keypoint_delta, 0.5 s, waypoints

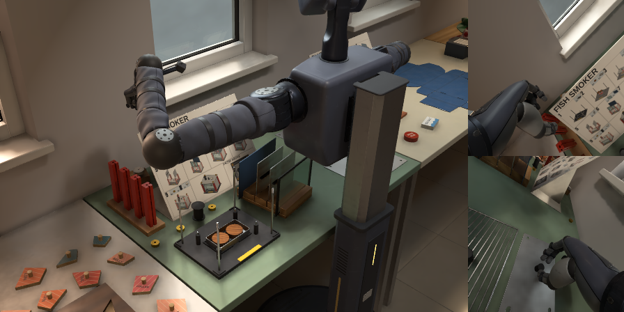R 261 1022 1895, 0 100 0, -88 0 -48, 21, tips 16 30 123, 23 65 125, 6 66 125, -10 40 65, -21 39 59. L -274 730 1418, 0 100 0, 51 0 -86, 34, tips 15 -13 124, 15 -80 126, 6 -44 74, -10 -41 66, -22 -39 59. Base. Camera 1062, -1 53 85, 100 1 0

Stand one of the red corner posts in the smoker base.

R500520500503500501496500497t499496502i501500501m500500501r500500501l500500501 L500500500503500496498500503t500500500i500500500m500500500r500500500l500500499
